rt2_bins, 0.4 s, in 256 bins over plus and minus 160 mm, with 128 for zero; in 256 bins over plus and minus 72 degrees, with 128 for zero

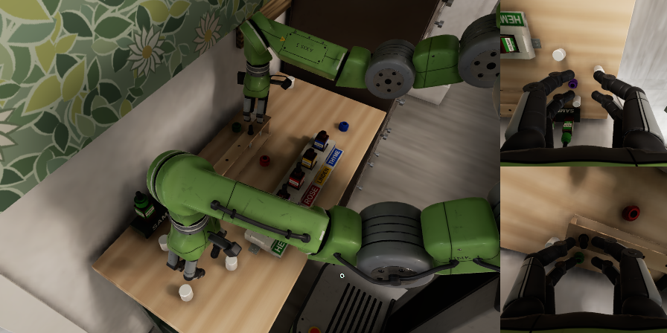R 576 -123 92, -1 0 -100, -36 93 0, 23, tips 18 -19 147, 18 20 147, -18 20 147, -18 -20 147. L 425 328 139, 0 0 -100, -1 100 0, 28, tips 18 22 147, 18 -22 147, -18 -22 147, -18 22 147. Base. Camera 208 511 763, 32 -53 -78, -84 -54 2

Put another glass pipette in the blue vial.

0 128 128 127 128 128 128 242 128 129 128 128 127 128 128 127 128 128 129 128 128 128 128 128 128 128 200 128 128 128 128 128 128 128 128 128 128 128 128 128 128 128
